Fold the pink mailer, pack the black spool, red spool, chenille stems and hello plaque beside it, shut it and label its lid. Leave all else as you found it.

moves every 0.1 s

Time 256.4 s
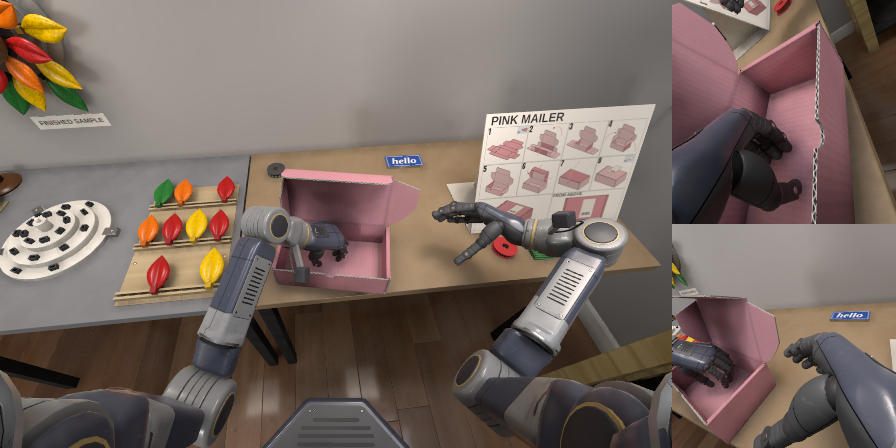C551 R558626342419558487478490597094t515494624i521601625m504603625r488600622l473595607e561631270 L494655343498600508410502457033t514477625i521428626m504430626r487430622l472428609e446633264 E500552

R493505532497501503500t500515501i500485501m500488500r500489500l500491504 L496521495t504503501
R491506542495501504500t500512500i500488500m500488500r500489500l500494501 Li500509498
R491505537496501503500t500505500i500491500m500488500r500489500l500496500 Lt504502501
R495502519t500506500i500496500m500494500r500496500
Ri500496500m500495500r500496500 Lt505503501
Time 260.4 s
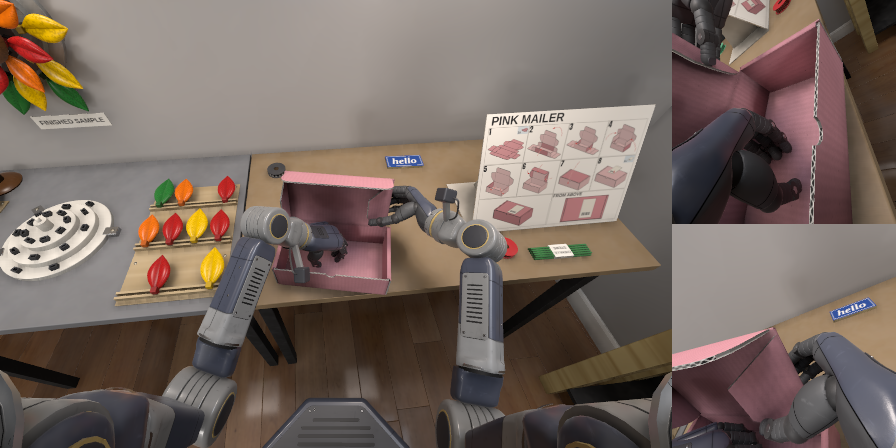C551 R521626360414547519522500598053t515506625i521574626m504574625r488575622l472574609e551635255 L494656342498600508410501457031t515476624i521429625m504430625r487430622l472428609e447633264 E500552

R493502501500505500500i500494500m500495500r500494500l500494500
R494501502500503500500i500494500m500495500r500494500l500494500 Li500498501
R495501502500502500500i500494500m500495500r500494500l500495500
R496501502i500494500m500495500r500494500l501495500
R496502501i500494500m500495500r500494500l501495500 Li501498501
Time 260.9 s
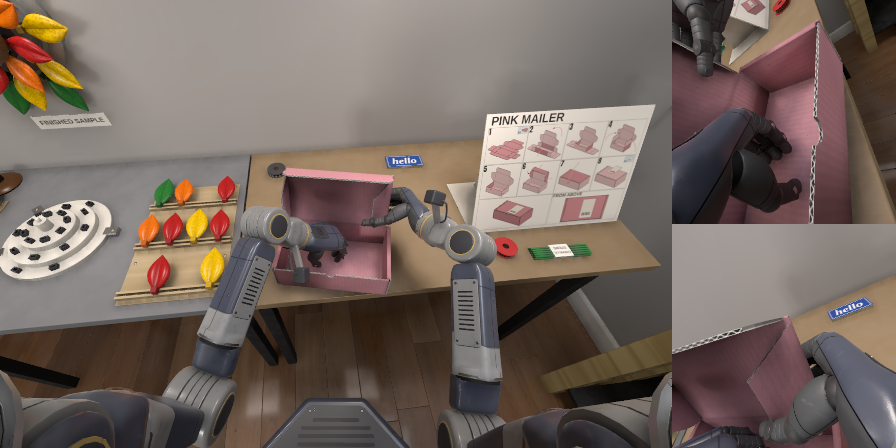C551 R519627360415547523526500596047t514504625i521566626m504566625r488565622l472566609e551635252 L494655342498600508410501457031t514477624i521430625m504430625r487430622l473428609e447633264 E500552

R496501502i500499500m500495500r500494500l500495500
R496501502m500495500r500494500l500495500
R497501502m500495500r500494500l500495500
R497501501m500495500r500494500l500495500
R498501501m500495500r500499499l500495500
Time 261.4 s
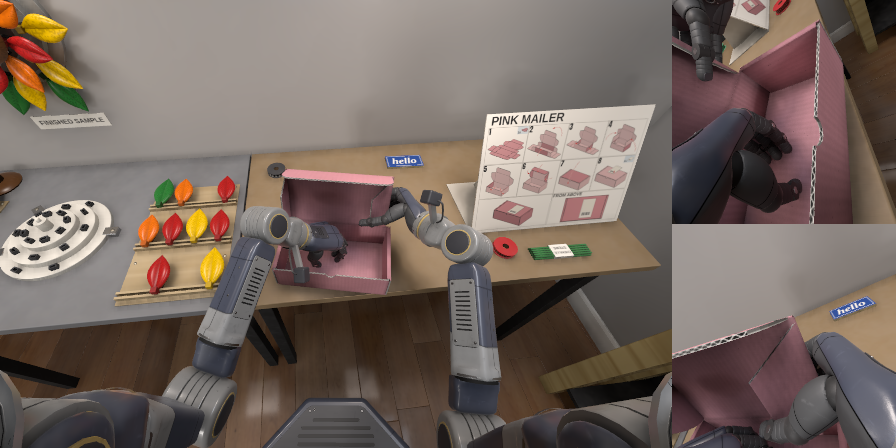C551 R517627360415547523526500597043t514504625i521565626m504559625r487557623l472559609e551635252 L494655342498600508410501457031t515477624i521430626m504430625r487430622l472428609e447633264 E500552

Rm500495500l500501500 Lt501494500
Rt501511500i500495499m500499499r500498499l501500500 Li500498500
Rt502524498i500489496m500497497r500498499
Rt503534495i500484495m500493496r500496499l501498499 Lt502494500
Rt502529495m501490495r501494498l500497499
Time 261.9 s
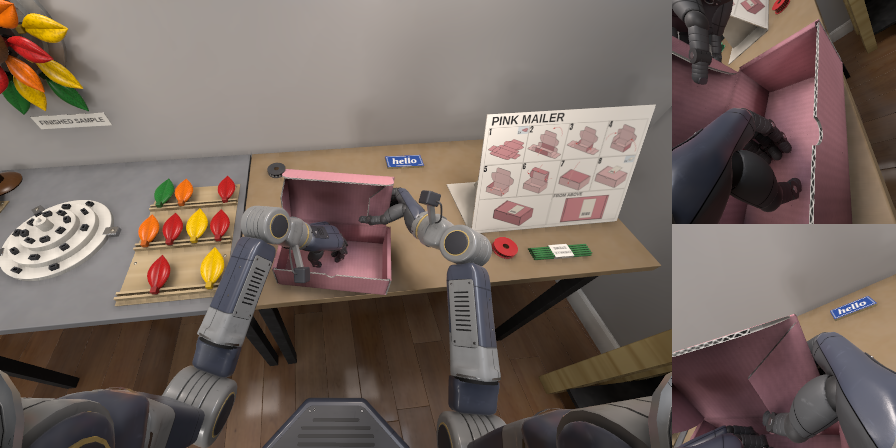C551 R517627360415547523526499596028t515515624i521559624m504558624r487557621l473558609e551635251 L494655342497600507410501457031t515476624i521429625m504430625r487430622l472428609e447633264 E500552

Rt502529493i499483495m501485495r501494498l500497499 Lt502495500
Li501500501
Rt501526493i499484495m500485496r500495498
Rt501518495i499486496m501485495r500500501
Rt501519494i499485495m502484494
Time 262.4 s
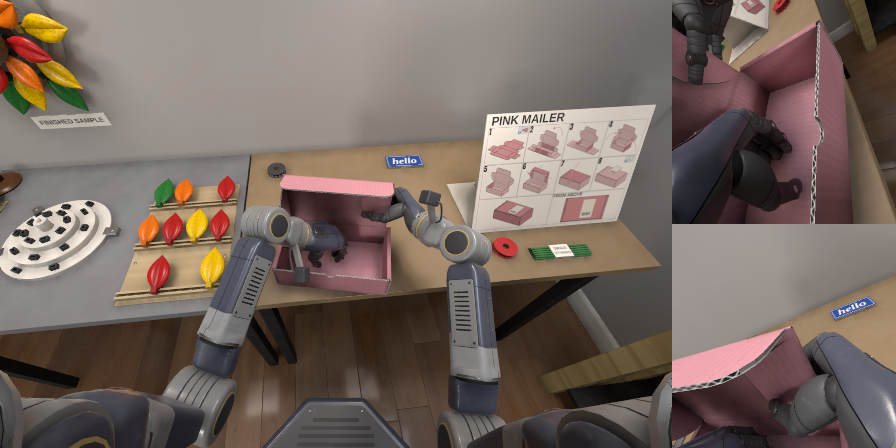C551 R517627360415547524526499596006t514528623i521548623m503548625r488552620l473556608e551635251 L494655342498600508410501457031t515477625i521430626m504430625r487430622l472428609e447633264 E500552

Rt502523493i498484495r500499500
Rt502525492i499485494
hold
Rt501515496i499492496m502493496
Rt500502500i499500500m500499500r500501501
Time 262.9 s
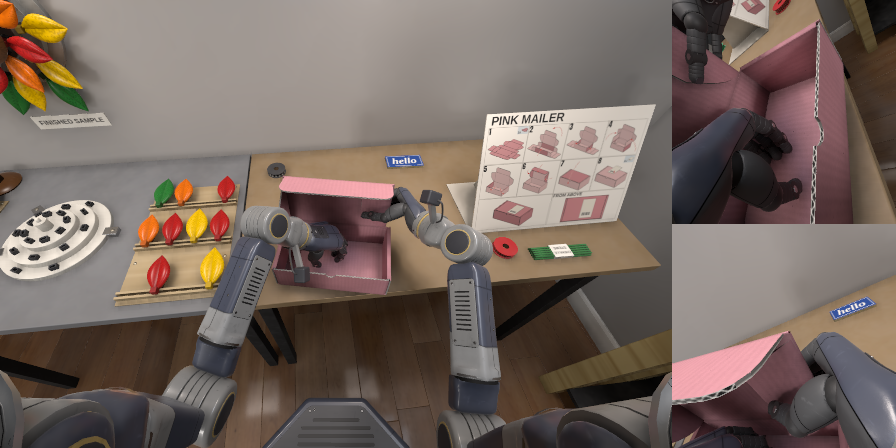C551 R517627360415547523526499596006t514526623i521546624m504547625r488551620l473556608e551635252 L494655342498600508410501457031t515477625i521430626m504430625r487430622l472428609e447633264 E500552

Rt500499500i500502500m499502500r500502501l500501500 Li500499500
Rt500498500i499503500m499503500r500504500l500503500
Rt500497499i500506501m500504499r500505500l500505500 Lt502494499
Rt500494500i500511501m499510501r500509500l500508500 Li500500501
Rt501486500i500521500m500524499r500514501l499513501 Li500501500
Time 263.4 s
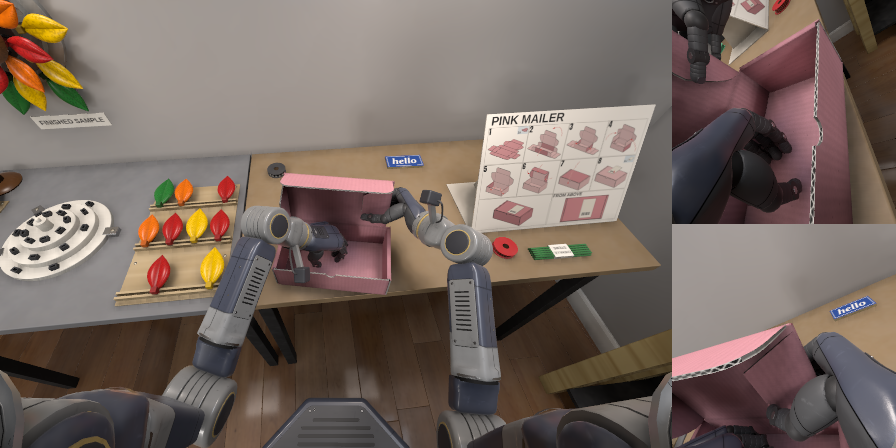C551 R517627360415547523526500597021t514520623i521556626m503556626r488559621l473563608e551635252 L494655342498600508409501457031t515477624i521430625m504430625r487430622l472428609e447633264 E500552

Rt501477500i500527499m500530499r500524501l499521501
Rt502477499i500523500m501524499l499519501
Rt501482499m501512500r500514500l501512500
Rt501493499m501503500r500506500l501506499
Rt501499500
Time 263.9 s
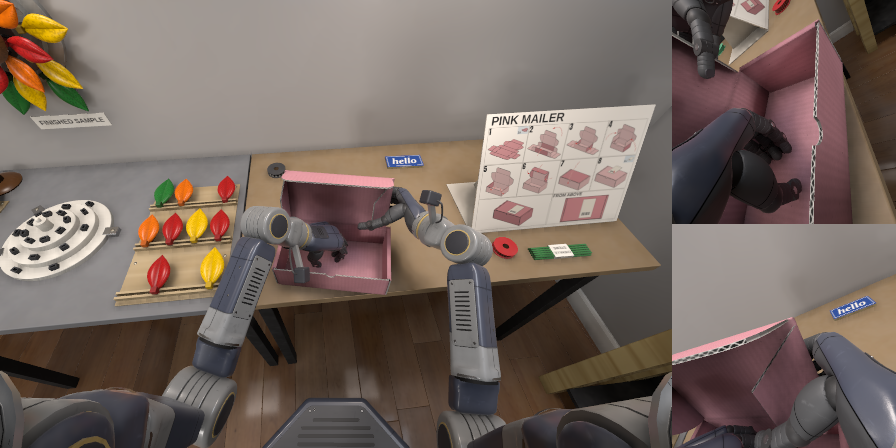C551 R517627360415547523526500597074t516494623i521582625m504584625r488583622l473585609e551635252 L494656342498600508409501457031t515477624i521430625m504430625r487430622l472428609e447633264 E500552

Rt502503501
Rt502505501
Rt500506501
Rt499506500
Rt499505500 Lt503494500
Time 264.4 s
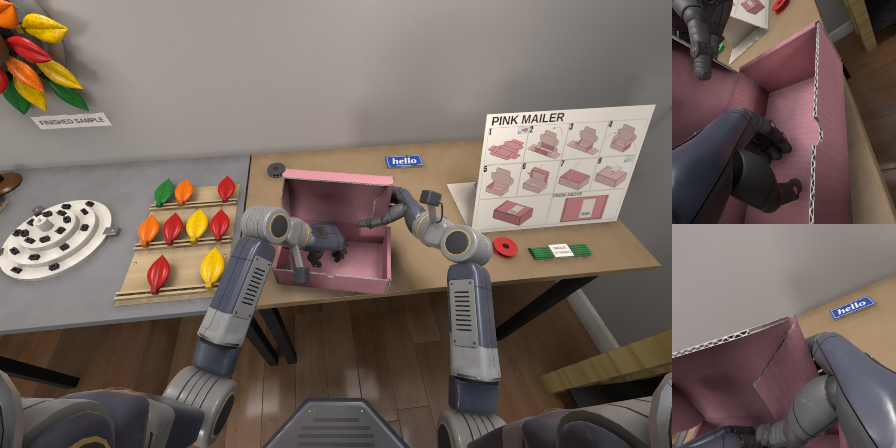C551 R517627360415547523526500597068t516500624i521583625m504583625r488583622l473586609e551635252 L494656342498600508409501457031t515477624i521430625m504430625r487430622l472428609e447633264 E500552

Rt499505500
hold
Rt499503501
Rt499502501 Lt503493500i501502501
hold
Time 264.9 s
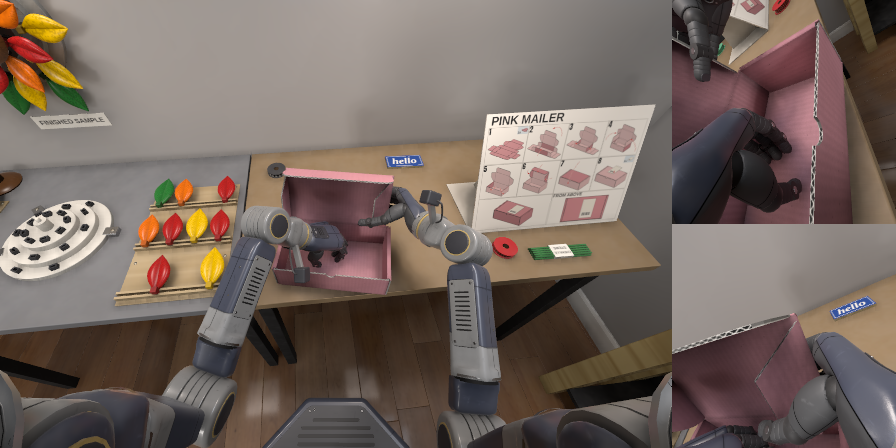C551 R517627360415547523526500597064t516504624i521583625m504583625r488583622l473586609e551635252 L494655342498600508410501457031t515477624i521430626m504430625r487430622l472428609e447633264 E500552

Rt499505500i500499500r500499500l500498500
Rt500517500i500493500m500496500r500495500l500494500 Lt503493500
Rt501528497i500486498m500493499 Li500501500
Rt501530496i500485498m500492499
Rt501516498i500493499m500497499
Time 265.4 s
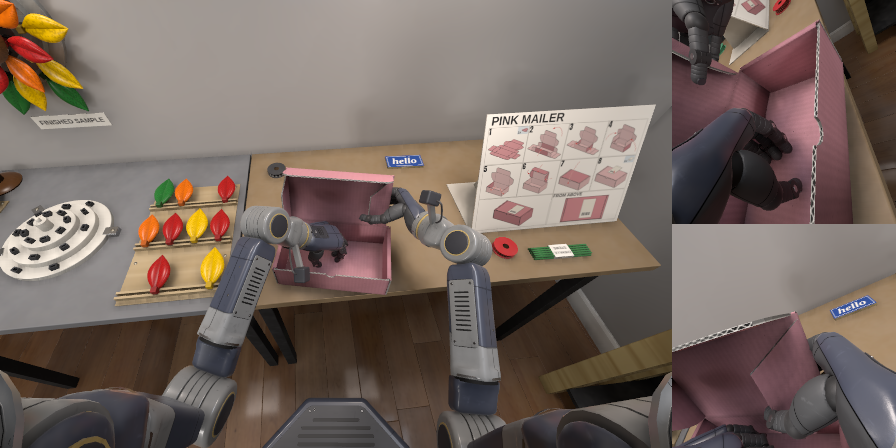C551 R517627360415547523526500597039t516520624i520571624m504576624r488578622l473580609e551635252 L494655342498600508410501457031t515476625i521430626m504430625r487430622l472428609e447633264 E500552

Ri500494500m500494500r500491500l500492500
R502500502t500505499i500498500m500496500 Lt503494499
R504500502t500503500i500499501m500498501
R506500501t500502500i500501501
R508500501t500502500i500502501m500502501 Li500501500
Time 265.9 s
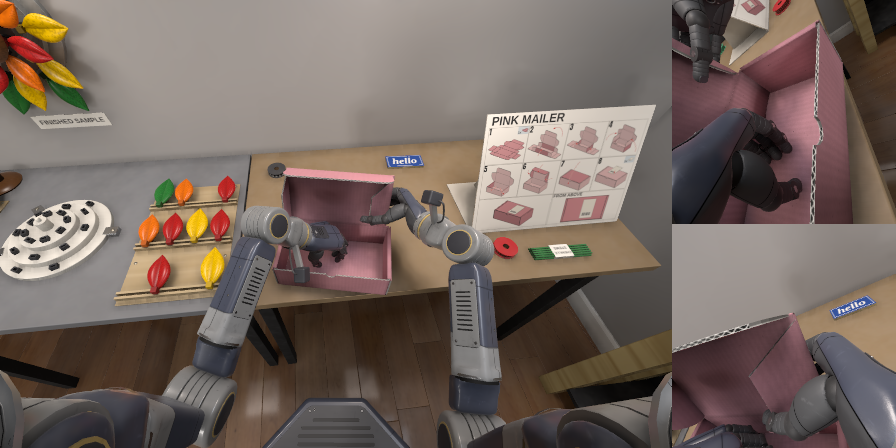C551 R518627360415547523526500597043t516515624i520572625m504573625r488570622l473572609e551635252 L494655342498600508409502458031t515476625i521430626m504430625r487430622l472428609e447633264 E500552

R510500502500499500500t499502500i501502500 Li500502499
R510499502500497500500t499502500 Li500502499
R509500502500496500500t498502500m500501500 Lt503494499
R509501502500495500500
R509501503500494500500
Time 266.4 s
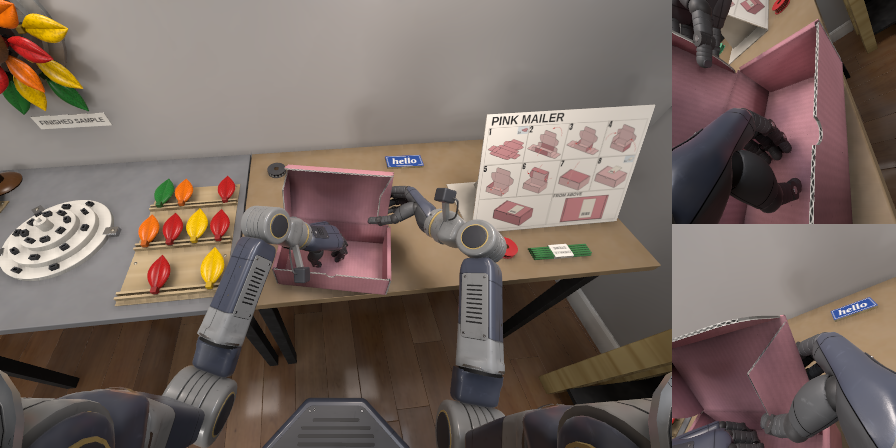C551 R522626360413547517519500598049t516511625i521575625m504575625r488570622l473572609e551635255 L494656342497600508409501457031t515476624i521429625m504430625r487430622l472428609e447633264 E500552

R510500503500493500500t499503500i499500500 Li500503500
R509500503500493500500
R510500502500493500500i500499500
R510500502500493500500
R510501501500495500500
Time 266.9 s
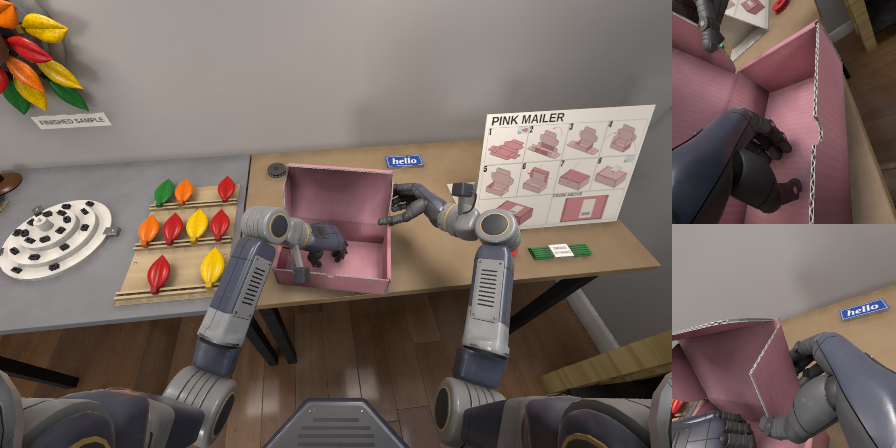C551 R526626360412547506507500600053t516508625i521579626m504575625r488570622l473572609e552634262 L494656342498600508409501458031t515477624i521430625m504430625r487430622l472428609e447633264 E500552

R509501500500496500500 Lt504493500i500503500
R508502500500495500500t499505500
R509503500500495500500 Li500504500
R513503501500497500500
R518501498499497499500
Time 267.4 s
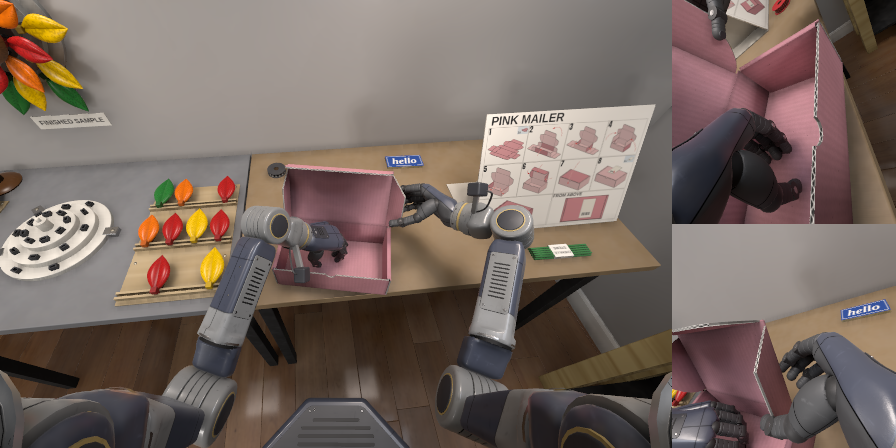C551 R531626359412547501500499600052t516510625i521577626m504575625r488570622l473572609e553633265 L494655342498600508409501458031t515477624i521430625m504430625r487430622l472428609e447633264 E500552

R523498491499497496500
R526495482500497492500t500502500i500505500m500506500r500511500l500511500
R526492474501495489500t500498500i500508500m500508500
R523491472500494489500t500498500i500507500r500511500
R519492477500496490500r500506500l500504500
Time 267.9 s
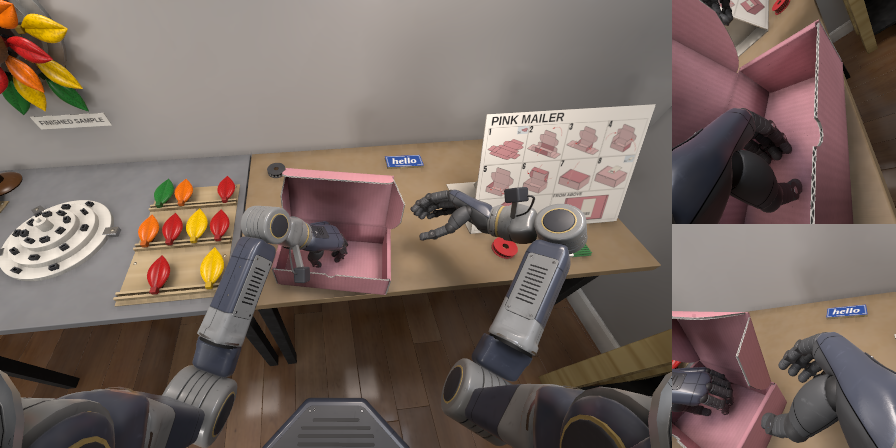C551 R546623347421561494492500600056t515511625i521583626m504583625r488581622l473583609e556633267 L494655342498600508409501458031t515477624i521430625m504430625r487430622l472428609e447633264 E500552

R512495485500497493500 Li500503500
R505498494l500502500 Lt504492499
hold
hold
Lt504491500
R497499503503501498500t500503500i500499500m500499500r500496500l500497500 Li500502500
